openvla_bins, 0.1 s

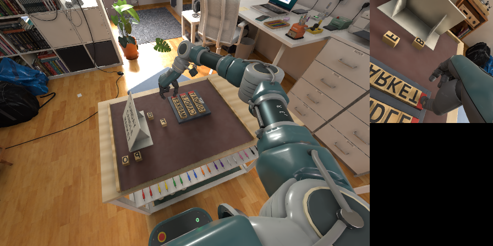R -78 -135 716, 0 59 81, -94 28 -21, 21, tips 16 21 124, 15 72 125, 6 43 74, -10 40 66, -21 40 59. Base. Camera 551, 0 -59 -81

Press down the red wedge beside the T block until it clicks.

128 129 129 128 128 127 56 128 128 128 128 128 128 128 128 128 128 128 128 128 128 128 128 128 128
